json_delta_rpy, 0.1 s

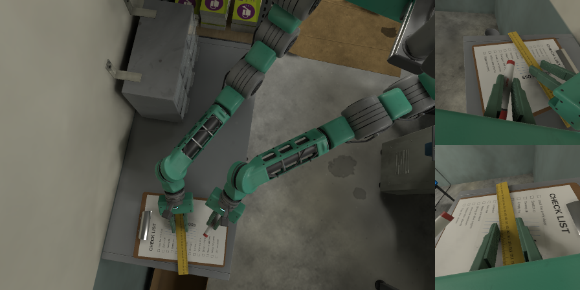R 725 -262 1115, 71 43 -56, 52 -86 0, 33. L 660 -173 1158, 73 -9 -68, -12 -99 0, 16. Base. Camera 578 -197 2102, -18 -8 -98, -44 90 1

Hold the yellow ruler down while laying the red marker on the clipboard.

{"right": {"grip": 0.26}, "left": {"position": {"x": 5.0, "y": -0.1, "z": -11.2}, "grip": 0.10}}
